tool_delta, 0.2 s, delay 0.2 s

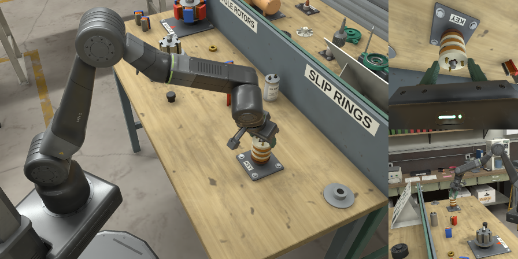R 169 787 741, 30 89 34, -75 0 66, 60. Camera 903, -3 71 71, 100 4 0

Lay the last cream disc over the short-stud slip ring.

R501501502500500500523
